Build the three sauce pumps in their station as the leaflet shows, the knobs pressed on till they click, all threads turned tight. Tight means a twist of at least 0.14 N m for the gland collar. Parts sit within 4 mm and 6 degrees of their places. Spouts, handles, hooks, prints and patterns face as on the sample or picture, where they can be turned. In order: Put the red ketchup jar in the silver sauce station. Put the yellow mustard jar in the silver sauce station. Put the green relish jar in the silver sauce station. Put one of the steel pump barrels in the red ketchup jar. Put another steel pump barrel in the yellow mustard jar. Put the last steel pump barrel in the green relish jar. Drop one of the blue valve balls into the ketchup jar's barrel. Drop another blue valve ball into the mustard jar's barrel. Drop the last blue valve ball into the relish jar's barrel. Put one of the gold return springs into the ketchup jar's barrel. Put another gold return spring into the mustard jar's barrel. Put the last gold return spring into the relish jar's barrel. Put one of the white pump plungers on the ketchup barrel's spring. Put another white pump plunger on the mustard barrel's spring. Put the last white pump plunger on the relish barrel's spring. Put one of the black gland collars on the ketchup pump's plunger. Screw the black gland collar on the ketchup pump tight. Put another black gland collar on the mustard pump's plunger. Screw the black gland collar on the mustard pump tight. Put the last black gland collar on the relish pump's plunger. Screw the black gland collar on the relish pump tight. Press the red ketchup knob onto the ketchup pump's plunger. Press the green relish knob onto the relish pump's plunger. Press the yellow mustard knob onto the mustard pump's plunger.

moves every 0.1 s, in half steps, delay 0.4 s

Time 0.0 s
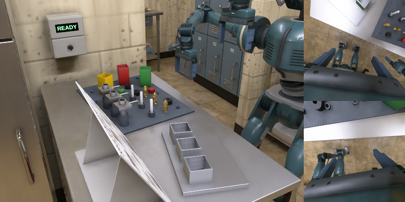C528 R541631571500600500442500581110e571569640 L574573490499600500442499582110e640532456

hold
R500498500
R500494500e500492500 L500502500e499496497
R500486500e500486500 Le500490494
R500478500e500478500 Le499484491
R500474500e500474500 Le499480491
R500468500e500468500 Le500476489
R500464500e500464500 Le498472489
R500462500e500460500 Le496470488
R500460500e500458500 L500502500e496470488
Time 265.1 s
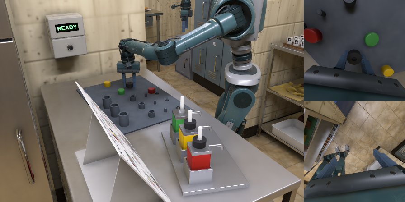C528 R553604701500600500525500597110e625542723 L469645572499600502401499510038e515585514

L549456406501470498500
L548460403501468498500
L548464403499468497500
L546466402498466499500
L546466399500466500500
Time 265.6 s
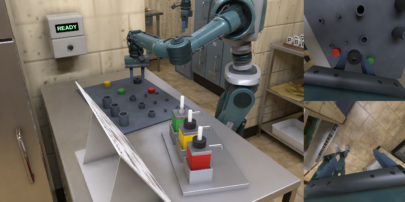C528 R553604701500600500525500597110e625542723 L482631549499600501401499487038e525578490

L546466399500466500500
L545466401500466500500
L543466400499466497500
L543466400501468498500
L544468398500468500500e593448482
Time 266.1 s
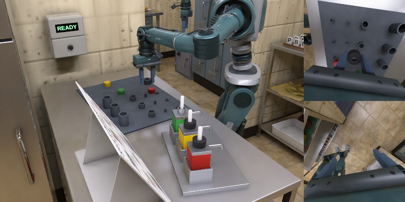C528 R553604701500600500525500597110e625542723 L494622523498600501409499458038e545567470

L543468400500468500500e588458490
L543466400500468500500e587460497
L543466400498470499500e580466502
L543466400498472499500
L543468400500474500500
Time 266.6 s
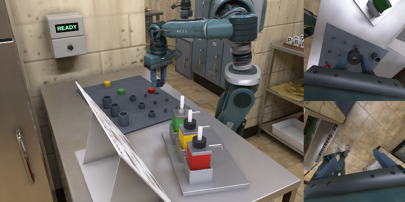C528 R553604701500600500525500597110e625542723 L506613496498600501427499432038e571551461

L544472403500476500500
L544478407500480500500
L533492427498486499500
L521506450498490499500
L511508476
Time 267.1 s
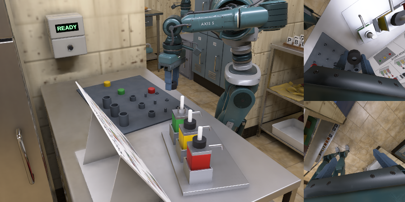C528 R553604701500600500525500597110e625542723 L518604469498600501447500415038e592542461

L504502493500498500500
L500500500
hold
hold
L502508501
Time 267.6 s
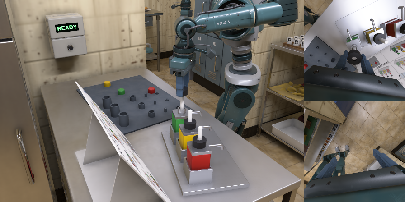C528 R553604701500600500525500597110e625542723 L525603455498600500456500410038e600539463

L503516499
L503518499
L502520501e501508498
L500520500
L498518499
L500520500
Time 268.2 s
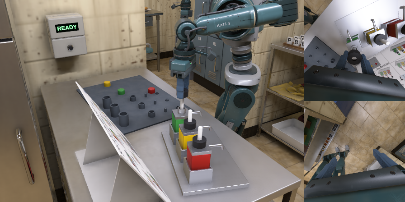C528 R553604701500600500525500597110e625542723 L525605455498600501456500410038e600539463

L500520500
L500520500
L500518500
L500518500
L498518499
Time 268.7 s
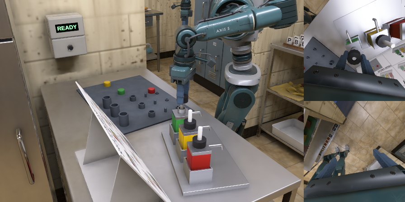C528 R553604701500600500525500597110e625542723 L525611455498600501456500410038e599541463

L498512499
hold
hold
hold
hold
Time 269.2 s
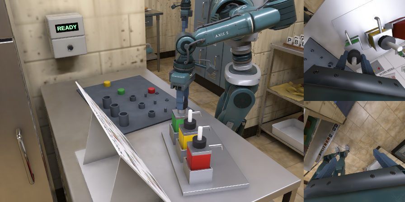C528 R553604701500600500525500597110e625542723 L525616455498600501456500410038e598541462

L499502502
L497504501
L500508500
L500512500
L500512500
L500512500
L500510500
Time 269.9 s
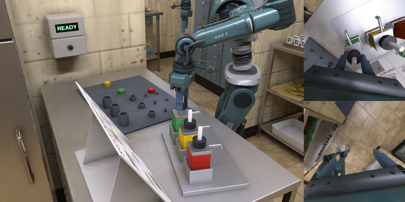C528 R553604701500600500525500597110e625542723 L524616455498600500456500410038e598541462

L500500500
hold
hold
hold
hold
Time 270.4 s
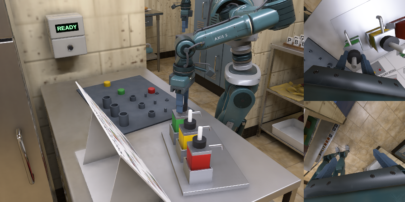C528 R553604701500600500525501597110e625542723 L525618455498600500456499410038e597542462

hold
L500500500500504500500
L500502500499536502500
L500504500499574502500
L500504500497594501500
L500504500498598499500
L500504500498598499500
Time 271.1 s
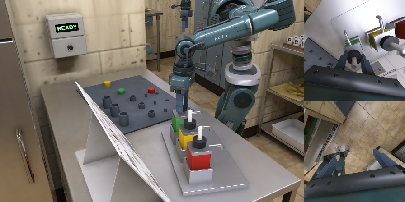C528 R553604701500600500525500597110e625542723 L525618455498600501455500410038e597542462

L500504500500598500500
L500504500499600502500
L500504500497600501500
L500504500497600501500
L500504500498600499500
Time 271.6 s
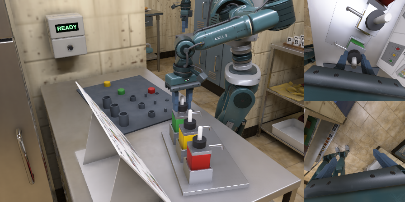C528 R553604701500600500525500597110e625542723 L524618455498600501405498468038e597542462

L501504498498598499500
L503504499497598501500
L503504499497598501500
L501504498497600501500
L500504500498600499500
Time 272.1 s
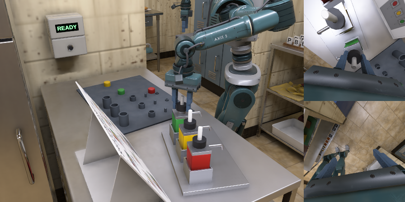C528 R553604701500600500525500597110e625542723 L524618455498600501416498555038e597542462

L501504498498598499500
L501504498499598502500
L501502498499600502500
L501504498497600501500
L500504500498592499500
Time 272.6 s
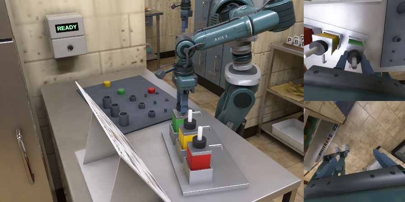C528 R553604701500600500525500597110e625542723 L524618455498600500491499600038e597543462

L500504500500568500500
L499504497499546502500
L501504498499534502500
L501504498500532500500
L501504498500532500500
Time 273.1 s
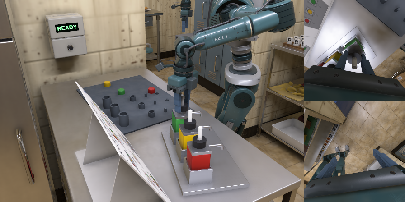C528 R553604701500600500525500597110e625542723 L524618455498600500571501570038e597543462

L499504497499532502500
L501504498499544502500
L501504498500570500500
L501504498500590500500
L498504499499596502500
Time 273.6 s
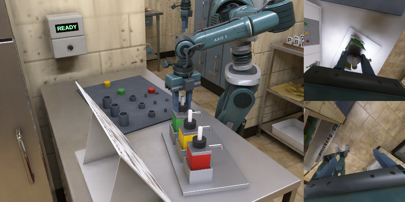C528 R553604701500600500525500597110e625542723 L524618455498600500591501541038e597543462

L500504500499596502500
L500504500499598502500
L498504499499600502500
L498504499500598500500
L498504499500598500500
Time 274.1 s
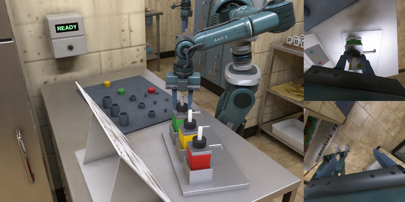C528 R553604701500600500525500597110e625542723 L524619455498600500598502478038e597544462

L498504499499574502500
L500502500499534502500
hold
hold
L498502499502500501510
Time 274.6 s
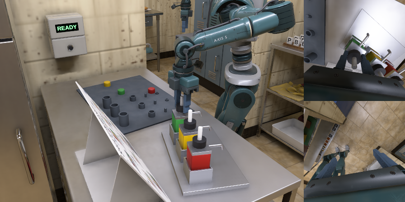C528 R553604701500600500525500597110e625542723 L524619455498600500544501410038e597544462

hold
hold
hold
hold
L500500500500472500500
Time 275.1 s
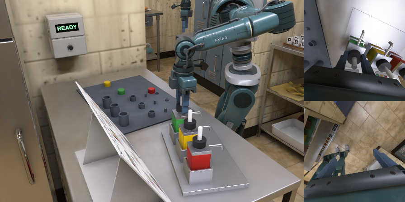C528 R553604701500600500525500597110e625542723 L525619455498600500529501404041e598544462

L500500500500428500500e500500500
L500500500500398500500
L502500501502390501500
L500500500502388501500
L500500500503388499500e497494501
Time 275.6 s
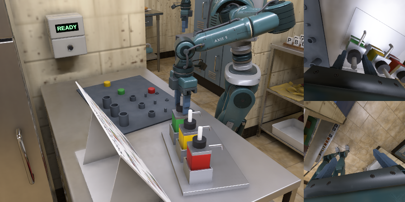C528 R553604701500600500525500597110e625542723 L524619455498600501543501410048e598544462

L500500500501388498500
L501500498501388498500
L500502500502388501500e500498500
L500502500502388501500
L500500500500388500500
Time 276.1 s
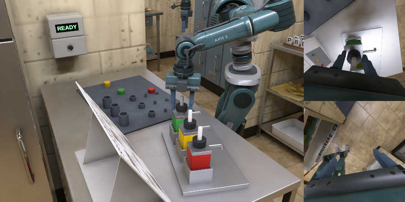C528 R553604701500600500525500597110e625542723 L524619455498600501599502489048e597542462

L500500500500388500500
L500500500502388501500
L500500500503388499500e497496501
L500500500503388499500
L500500500502388501500
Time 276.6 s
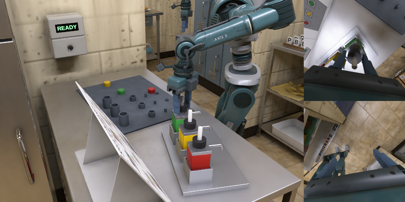C528 R553604701500600500525500597110e625542723 L524619455498600500561502580048e597541462

L500500500500388500500
L500500500502388501500
L500500500502388501500e497496501
L500498500502388501500
L500500500503388499500
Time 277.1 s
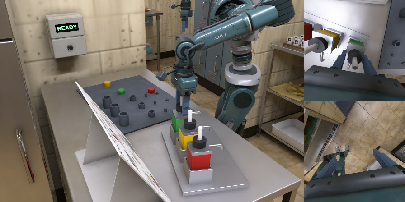C528 R553604701500600500525500597110e625542723 L524619455497600500463499593048e596538463

L500500500503388499500
L500500500500388500500
L500500500500388500500
L500500500502388501500e496492502
L501500498502388501500
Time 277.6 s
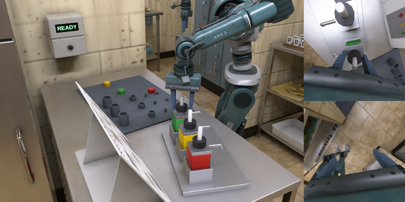C528 R553604701500600500525500597110e625542723 L524619455498600501401498516048e595536463

L501500498503388499500
L500500500503388499500
L499500502500418500500
L499500502500462500500
L500500500
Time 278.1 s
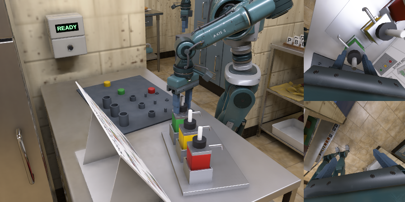C528 R553604701500600500525500597110e625542723 L525619455498600500435499424048e593533464

L500500500500500500485
hold
L500500500
hold
hold
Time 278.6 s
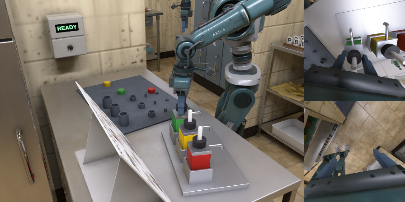C528 R553604701500600500525500597110e625542723 L524619455498600501478500403048e592530465

L500500500500528500493
L500500500500572500504e509514496
L500502500497602501500
L500502500497612501500
L500502500497614501500
L500502500498614499500
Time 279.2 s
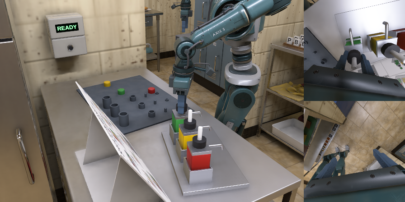C528 R553604701500600500525500597110e625542723 L524619455498600501470500405038e592531465

L501502498498612499500e507518495
L501502498497612501500
L501502498497612501500
L501502498497612501500
L500502500497612501500
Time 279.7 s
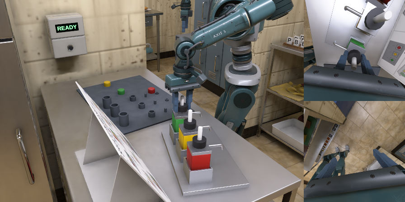C528 R553604701500600500525500597110e625542723 L524619455498600500404498473038e594534464

L500502500497614501500
L500502500497614501500e504514498
L500502500498612499500
L500502500498612499500
L501502498499612502500
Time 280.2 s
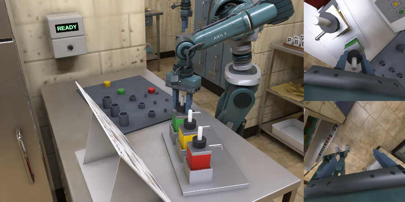C528 R553604701500600500525500597110e625542723 L524619455498600501427498568038e595537463

L501502498499614502500
L500502500499614502500e505512499
L498502499500612500500
L500502500500612500500
L500502500499612502500
